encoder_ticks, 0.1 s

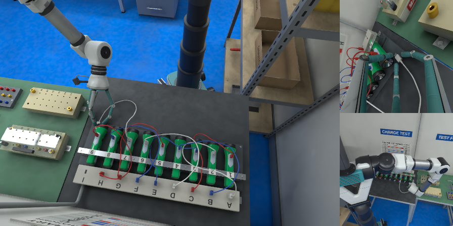R joints -57 80 -26 102 -50 -54 -24, 258 -591 826, 65 -41 -64, -54 34 -77, 30, tips 0 -18 199, 20 11 199, -21 12 199. Torso joints 518. Base. Camera 668 -429 1594, -39 17 -91, 40 92 0
1405,2960,1751,3213,1475,1432,1774,30,0,-18,199,20,11,199,-21,12,199,518,0,0,2048

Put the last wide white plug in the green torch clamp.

1441,2915,1708,3195,1418,1378,1777,26,0,-18,199,17,10,200,-18,10,199,518,0,0,2048
